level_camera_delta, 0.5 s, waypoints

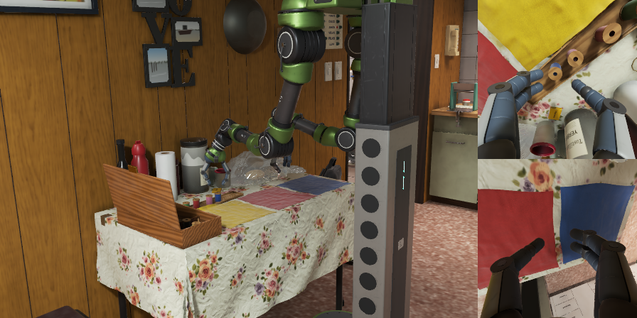R 181 529 2147, 22 95 22, 66 -31 68, 39, tips 0 -29 145, 12 27 147, -12 27 147. L -115 551 2007, 0 100 0, -100 0 -1, 44, tips 0 31 145, 12 -30 147, -12 -30 146. Base. Camera 647, -1 22 98, 100 3 0

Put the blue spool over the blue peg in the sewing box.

R500500500500500500501t500500500i500500500m500500500 L501551504500502500501t500500500i500499500m500500500
